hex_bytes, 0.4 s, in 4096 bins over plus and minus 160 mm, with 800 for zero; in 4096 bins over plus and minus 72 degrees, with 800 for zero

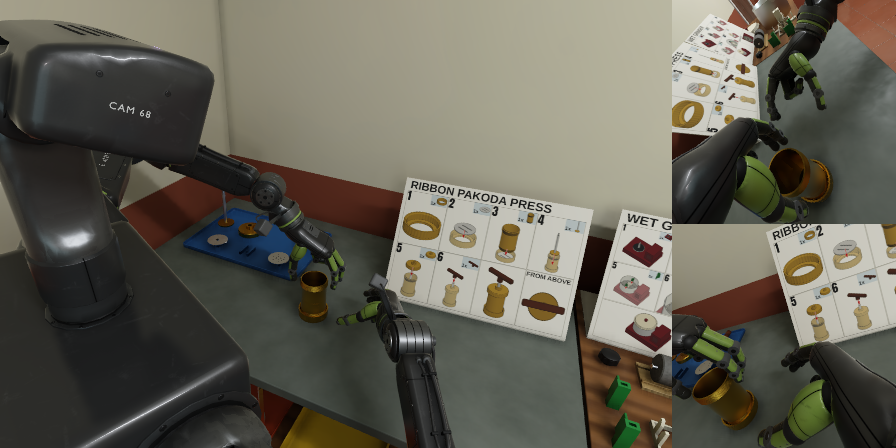R 76 591 670, -64 57 51, 62 0 78, 86, tips 15 -3 124, 23 97 126, 6 98 126, -10 40 66, -21 39 59. L -19 567 733, -1 100 0, -99 -1 15, 76, tips 15 -1 124, 24 -92 126, 6 -92 125, -10 -40 66, -21 -39 60. Base. Camera 669, 3 50 87, 100 -5 0

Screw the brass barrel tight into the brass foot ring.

8008008008008008001BE80080080080080080080080080080080080080080080080A7FF8027F97FD4FA364800800800800800800800800800800800800800800800800800800
